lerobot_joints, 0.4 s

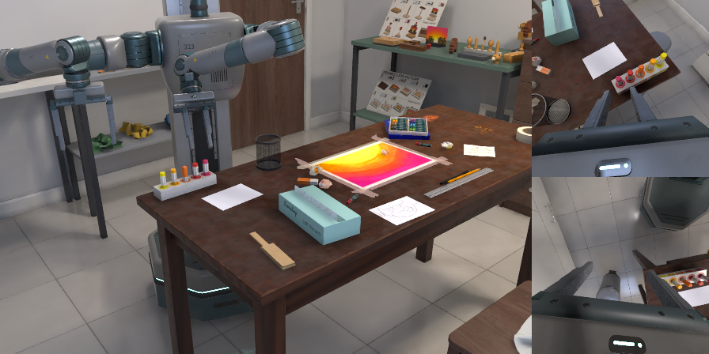R joints 90 72 -76 118 97 -103 47, 484 -424 168, 0 0 -100, 0 100 0, 128. L joints 101 -5 -102 127 65 -96 -47, 456 -99 106, 57 0 -82, 0 -100 0, 46. Torso joints 579. Base. Camera 1997 -348 686, -87 26 -41, 29 96 -2
{"right_j1.pos": 89.8, "right_j2.pos": 72.1, "right_j3.pos": -75.5, "right_j4.pos": 118.1, "right_j5.pos": 96.6, "right_j6.pos": -102.6, "right_j7.pos": 46.7, "right_grip.pos": 100, "left_j1.pos": 101.0, "left_j2.pos": -4.9, "left_j3.pos": -102.5, "left_j4.pos": 126.6, "left_j5.pos": 64.7, "left_j6.pos": -96.1, "left_j7.pos": -47.1, "left_grip.pos": 36, "t1.pos": 579.3, "forward.pos": 0.0, "left.pos": 0.0, "turn_left.pos": 0.0}

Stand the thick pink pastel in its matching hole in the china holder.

{"right_j1.pos": 89.8, "right_j2.pos": 72.1, "right_j3.pos": -75.5, "right_j4.pos": 118.0, "right_j5.pos": 96.6, "right_j6.pos": -102.7, "right_j7.pos": 46.7, "right_grip.pos": 100, "left_j1.pos": 106.9, "left_j2.pos": -6.7, "left_j3.pos": -97.6, "left_j4.pos": 129.8, "left_j5.pos": 72.8, "left_j6.pos": -97.3, "left_j7.pos": -43.2, "left_grip.pos": 36, "t1.pos": 578.9, "forward.pos": 0.1, "left.pos": 0.0, "turn_left.pos": 0.0}
